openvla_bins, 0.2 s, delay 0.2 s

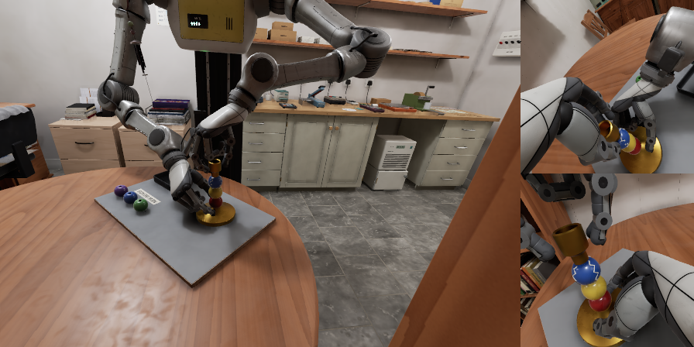R -125 82 623, 70 66 27, -8 45 -89, 27, tips 14 21 134, 17 80 136, 7 47 78, -11 44 70. L -111 -24 576, -5 90 43, 83 -20 52, 36, tips 14 -25 134, 25 -77 136, 7 -77 135, -11 -44 71. Base. Camera 392, 6 -90 -43

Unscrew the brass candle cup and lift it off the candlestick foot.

128 128 128 128 128 128 62 128 128 128 128 128 128 128 128 128 128 128 128 128 129 126 124 177 153 89 128 128 128 128 128 128 128 128 128 128 128 128 128 128 128
